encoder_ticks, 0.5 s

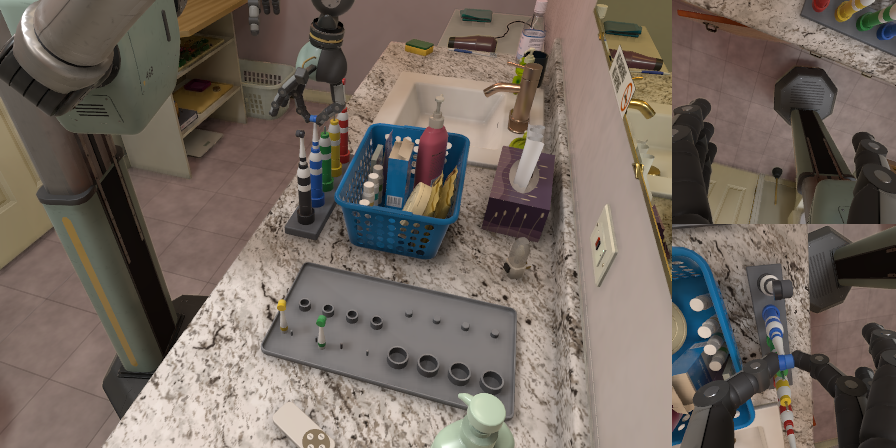R joints 131 17 -116 107 -65 43 15, 444 -51 235, -16 3 -99, -95 28 16, 6, tips 0 -11 143, 23 78 145, 0 13 146, -23 78 145. L joints 159 49 -107 140 -80 56 -91, 301 207 345, 0 0 -100, 0 -100 0, 126, tips 0 76 145, 23 -74 147, 0 -74 147, -23 -74 147. Torso joints 760. Base. Camera 539 -893 670, -5 76 -64, 100 6 0
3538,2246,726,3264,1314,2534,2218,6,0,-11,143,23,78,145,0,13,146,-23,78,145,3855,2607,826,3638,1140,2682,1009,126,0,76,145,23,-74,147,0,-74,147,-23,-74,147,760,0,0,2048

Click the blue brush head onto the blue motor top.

3544,2247,729,3267,1309,2539,2218,0,0,16,128,23,78,145,0,-32,114,-23,77,145,3857,2608,827,3640,1140,2683,1011,126,0,76,145,23,-74,147,0,-74,147,-23,-74,147,760,0,0,2048
